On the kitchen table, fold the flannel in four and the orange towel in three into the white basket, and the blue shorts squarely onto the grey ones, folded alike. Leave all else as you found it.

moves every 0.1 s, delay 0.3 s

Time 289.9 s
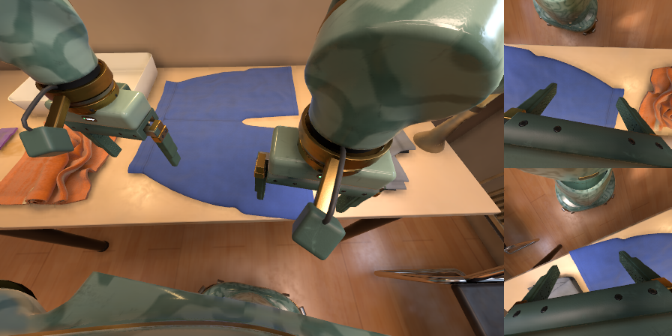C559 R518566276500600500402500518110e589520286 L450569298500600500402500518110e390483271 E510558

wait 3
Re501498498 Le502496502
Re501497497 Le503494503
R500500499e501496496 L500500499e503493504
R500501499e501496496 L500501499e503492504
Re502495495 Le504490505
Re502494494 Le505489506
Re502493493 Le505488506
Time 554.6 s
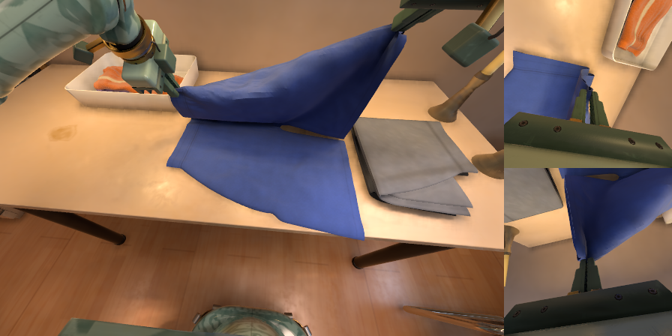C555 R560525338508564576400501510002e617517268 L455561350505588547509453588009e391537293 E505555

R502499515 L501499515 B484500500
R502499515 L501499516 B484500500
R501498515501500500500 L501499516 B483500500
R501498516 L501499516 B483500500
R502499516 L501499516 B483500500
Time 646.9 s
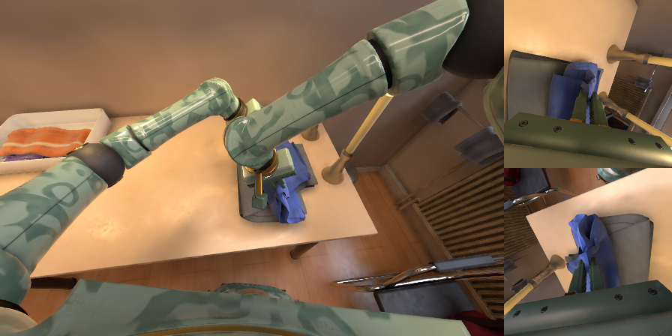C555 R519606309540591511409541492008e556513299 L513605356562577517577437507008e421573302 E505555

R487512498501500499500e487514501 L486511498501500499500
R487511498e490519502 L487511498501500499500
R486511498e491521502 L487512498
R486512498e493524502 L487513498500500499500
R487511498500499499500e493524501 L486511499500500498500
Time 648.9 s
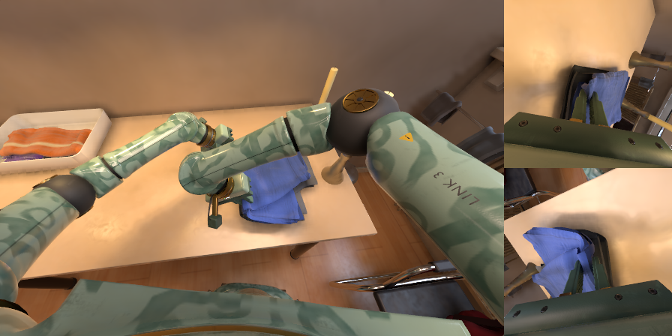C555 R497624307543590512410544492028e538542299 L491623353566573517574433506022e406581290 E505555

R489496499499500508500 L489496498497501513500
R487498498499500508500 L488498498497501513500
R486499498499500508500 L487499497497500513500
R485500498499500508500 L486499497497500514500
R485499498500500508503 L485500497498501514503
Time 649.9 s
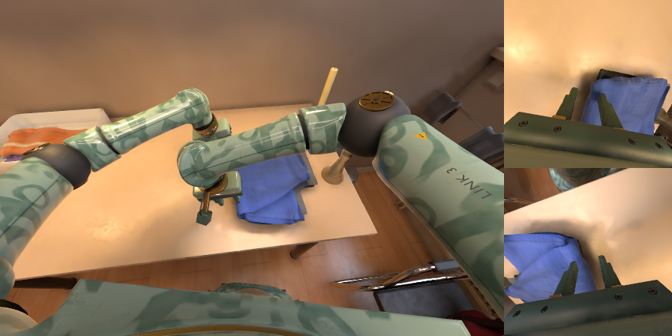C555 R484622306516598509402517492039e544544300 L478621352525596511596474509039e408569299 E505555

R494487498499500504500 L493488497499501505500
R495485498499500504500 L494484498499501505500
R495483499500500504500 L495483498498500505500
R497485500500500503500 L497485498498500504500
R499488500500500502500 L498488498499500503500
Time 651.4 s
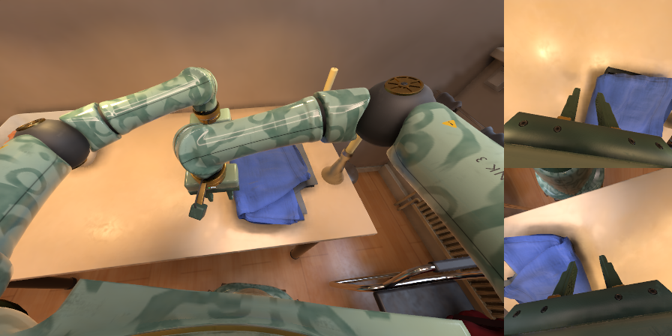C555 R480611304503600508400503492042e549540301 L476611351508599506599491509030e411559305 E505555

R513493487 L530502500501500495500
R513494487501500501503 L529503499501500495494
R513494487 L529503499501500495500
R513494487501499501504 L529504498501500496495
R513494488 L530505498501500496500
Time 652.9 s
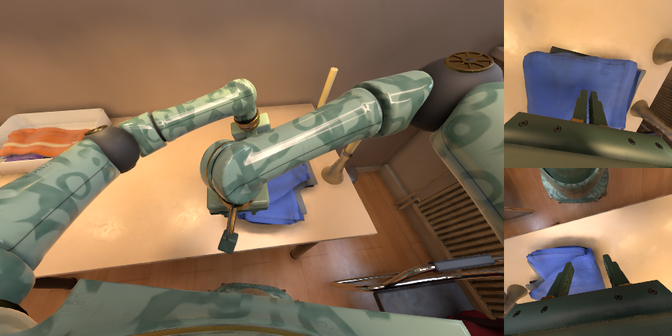C555 R493605291499599512400500491055e562533302 L507615350524597509597475508000e432566307 E505555

L500501499
hold
L500501499
hold
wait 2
L500500500
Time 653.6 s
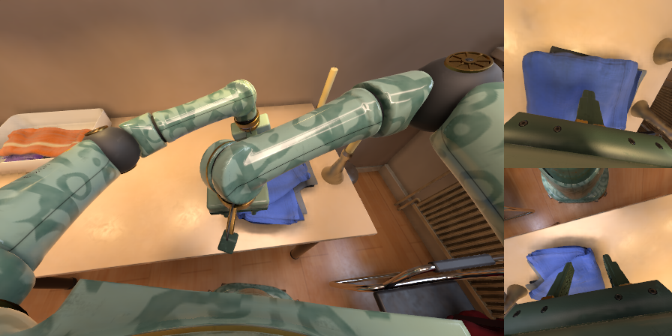C555 R493605291499599512400500491055e562533302 L508616350524597509597475508000e432566307 E505555

hold
hold
L500500499
hold
L500500500
L500500500
hold
hold
hold
L500500500
hold
L500501499
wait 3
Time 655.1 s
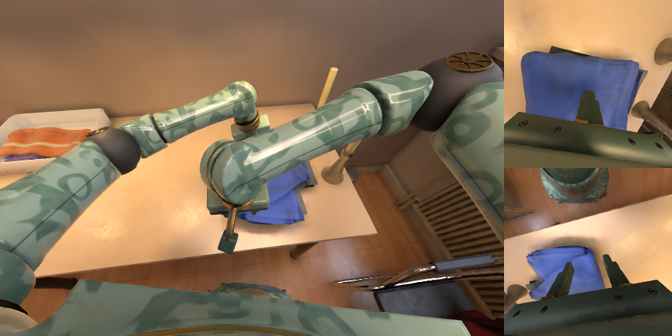C555 R493605291499599512400500491055e562533302 L508617350524597509597475508000e432566307 E505555

hold
L500500500
hold
L500501499
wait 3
L501500500
L503500500
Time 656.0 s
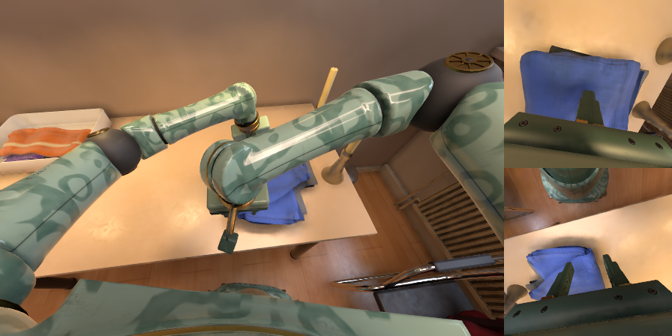C555 R493605291499599512400500491055e562533302 L508617350524597509597475508000e432567307 E505555

L504500500
L504500500
L505501500
L505501500
L505501500
L504500500
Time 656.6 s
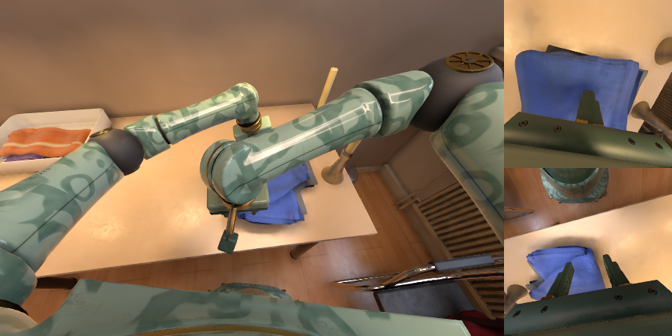C555 R493605291499599512400500491055e562533302 L509618350524597509597475508000e433567307 E505555

L503500500
hold
hold
hold
L506503499501499499500
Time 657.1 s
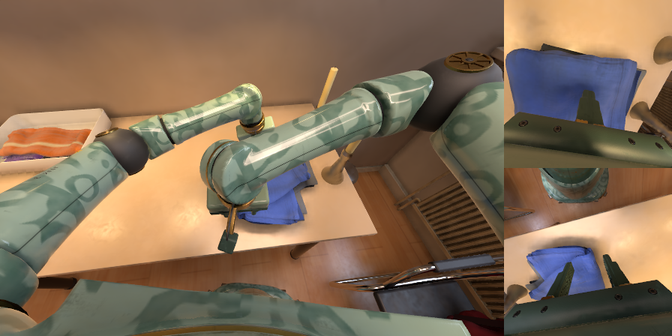C555 R493605291499599512400500491055e562533302 L511618350524597509597475508000e436567307 E505555

L511507498501499497500
L511510498501500497500
L507511498501500497500
L505513498
L504512499
L502508499
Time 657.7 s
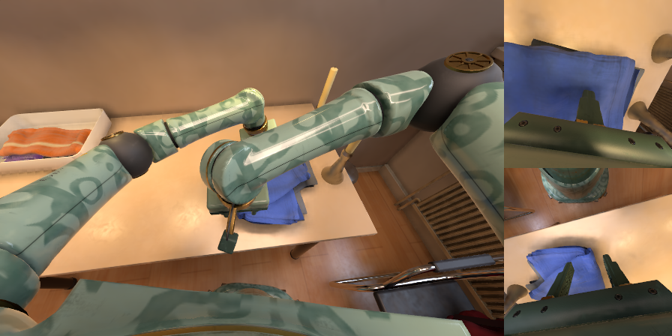C555 R493605291499599512400500491055e562533302 L515621350527596510596472508000e437569306 E505555

hold
hold
hold
hold
hold
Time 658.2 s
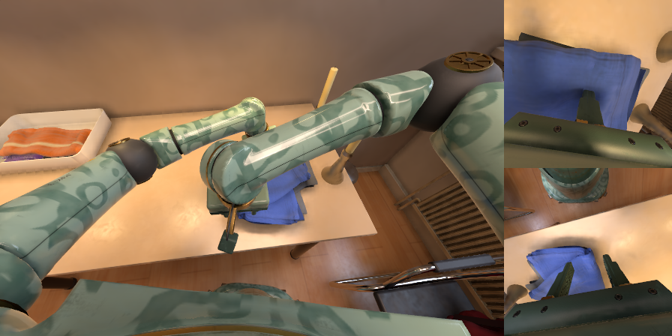C555 R493605291499599512400500491055e562533302 L516626349528595511595471508000e439572305 E505555

L500500500
hold
L501501499
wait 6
L500500500
hold
hold
hold
L500501499
hold
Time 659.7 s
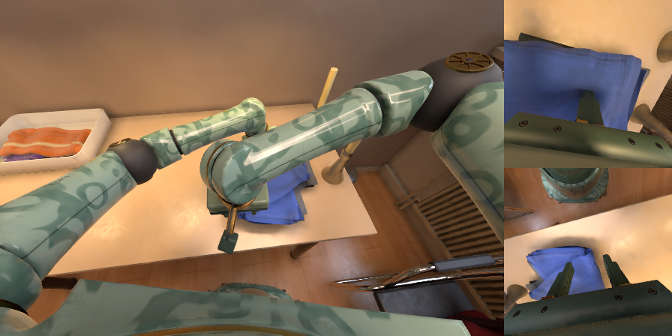C555 R493605291499599512400500491055e562533302 L517626349528595511595471508000e439572305 E505555

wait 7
L500501500
hold
hold
hold
hold
hold
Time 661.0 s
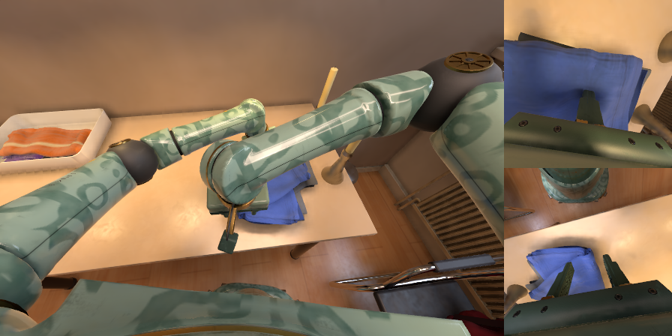C555 R493605291499599512400500491055e562533302 L516627349528595511595471508000e439572305 E505555

L502500500
L504500500
L505500500
L505500500
L505500500
L506500500
L506500500
L505500500
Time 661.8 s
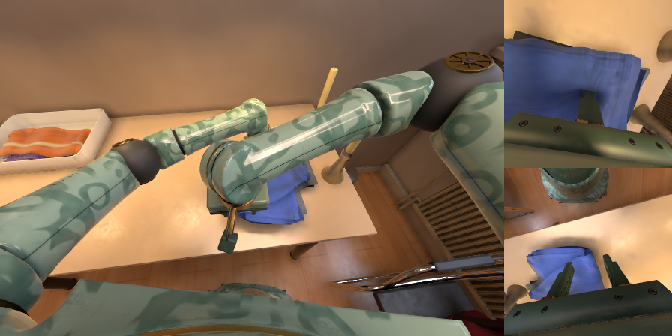C555 R493605291499599512400500491055e562533302 L518627350528595511595471508000e441572305 E505555

hold
L501500500
hold
hold
hold
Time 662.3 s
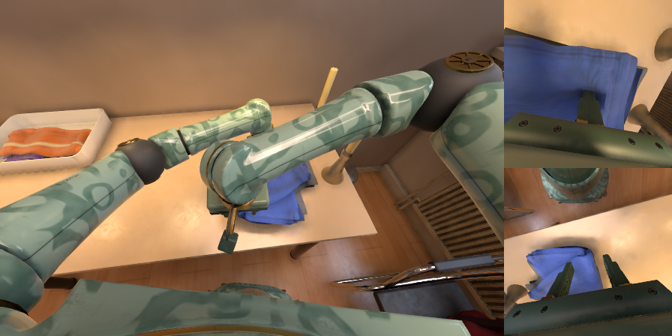C555 R493605291499599512400500491055e562533302 L520627350528595511595471508000e443572305 E505555

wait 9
R500500500500500500508 L500494499499500501510
R500500500500500500506 L500487499499500501516
L499480500500500502500
R500499501500500500505 L496476499499500503516
L493473499499500505500
R500500501500500500505 L490474499499500505516
L486476499499500506500
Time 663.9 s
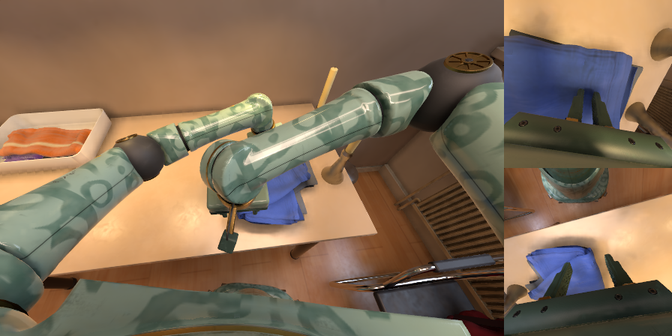C555 R493605291499599512400500491061e562533302 L520622350527596510596473509016e443569306 E505555

R500500500500500500507 L483477499499500506517
R500499500 L482477498499501506500
R500499500500500500508 L482478498499501506517
L481479498499500505500
R499500500500500500504 L482480497499500505508
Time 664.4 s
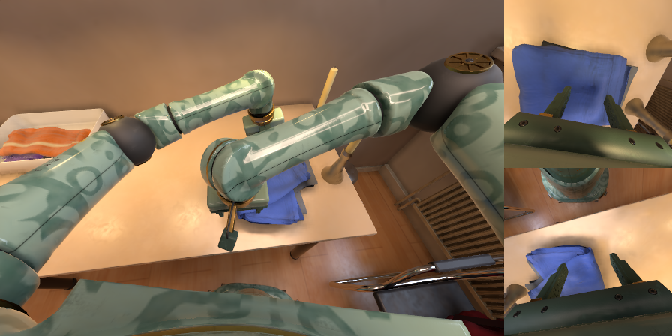C555 R493605292499599511400500491078e563534302 L514609349517598509598482509065e440561309 E505555

L484484497499500504500
R500499500 L489489498499500503500
L494494499
L499498499500500501500
hold
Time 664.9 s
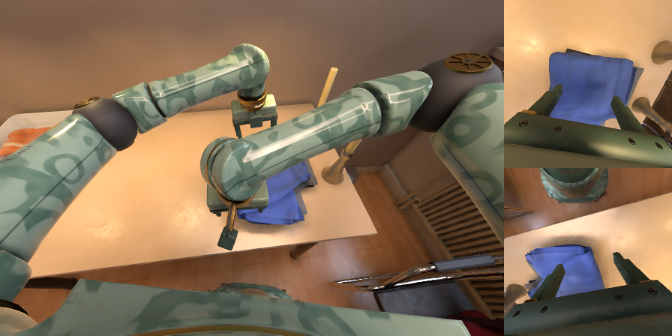C555 R493605292499599511400500491090e563534302 L504599348508599508599491509090e435553312 E505555

hold
hold
B493500500
B482500500
B470500500
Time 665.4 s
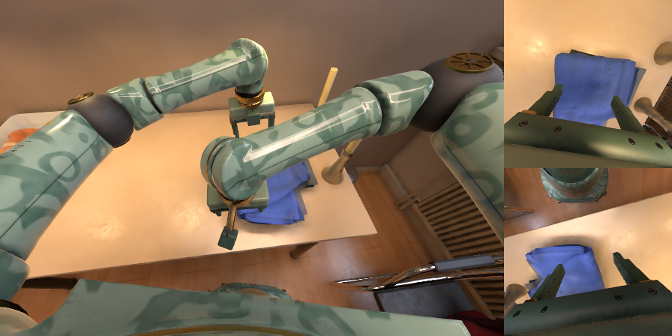C555 R493605292499599511400500491090e563534302 L503597348506600508599493509090e434552312 E505555

B458500499
B448500499
B442500499
B438500499
B436500499
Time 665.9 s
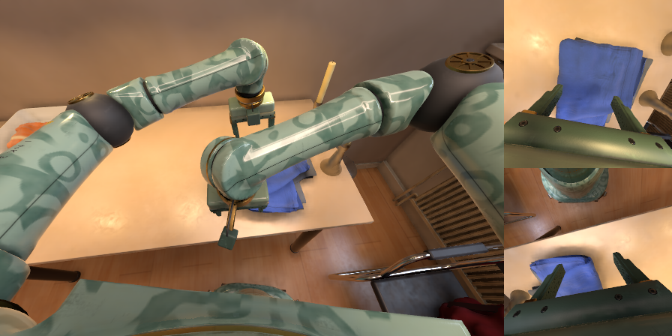C555 R493605292499599511400500491090e563533301 L503597348506600507599493509090e434552311 E505555

B436500499
B440500499
B446500499
B455500499
B466500499
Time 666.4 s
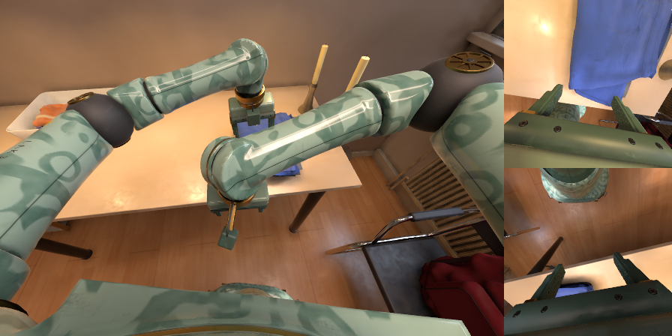C555 R493605292499599511400500491090e563534302 L503597348506600508599493509090e434552312 E505555

B478500500
B490500500
hold
hold
hold
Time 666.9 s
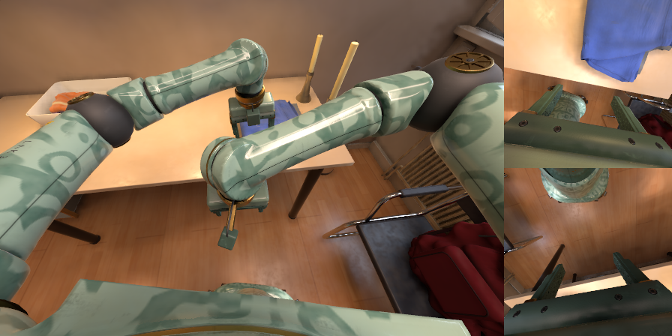C555 R493605292499599512400500491090e563534303 L503597349506599508599493509090e434552313 E505555

hold
hold
hold
hold
hold
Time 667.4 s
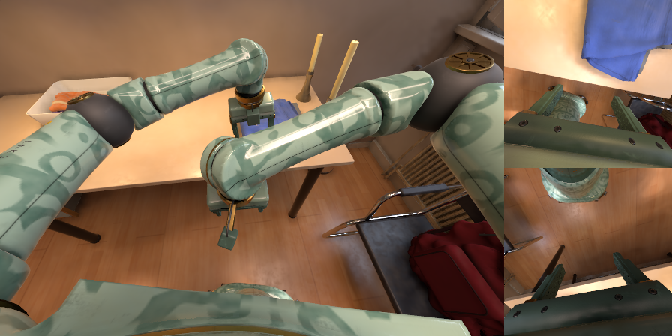C555 R493605292499599511400500491090e563534302 L503597348506600508599493509090e434552312 E505555

hold
hold
hold
hold
hold
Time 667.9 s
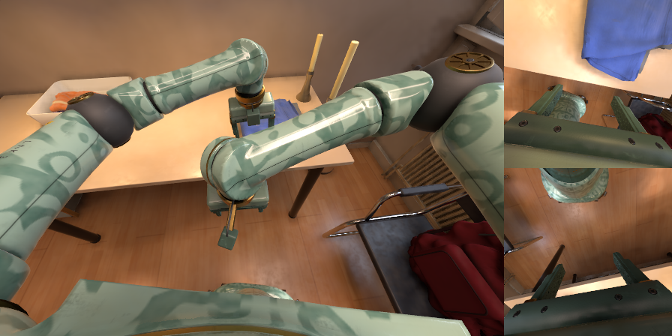C555 R493605292499599511400500491090e563534302 L503597348506600508599493509090e434552312 E505555

hold
hold
hold
hold
hold
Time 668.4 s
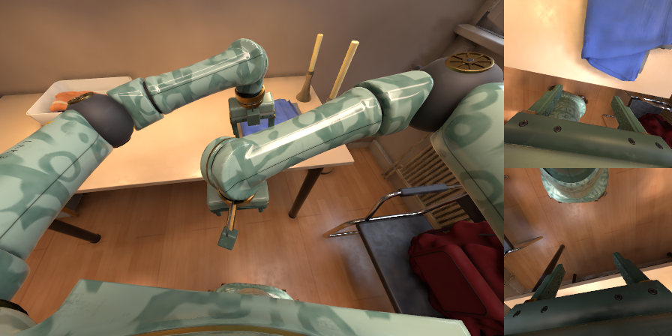C555 R493605292499599511400500491090e563534302 L503597348506600508599493509090e434552312 E505555

done
